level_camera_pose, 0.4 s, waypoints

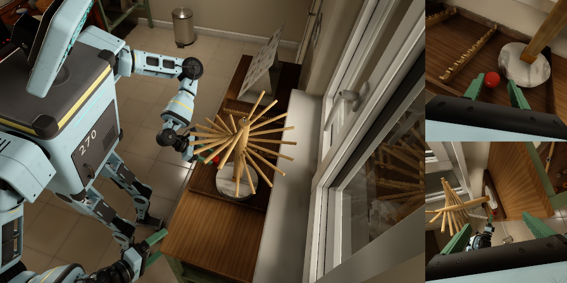R -171 857 268, 63 37 68, -25 93 -28, 110. L -19 932 662, 82 57 -4, -4 0 -100, 52. Base. Camera 1815, -1 78 62, 100 1 0
R457714317563537568475593472110 L495733415582557496496500400052 B500500500

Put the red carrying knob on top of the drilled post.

L499739417
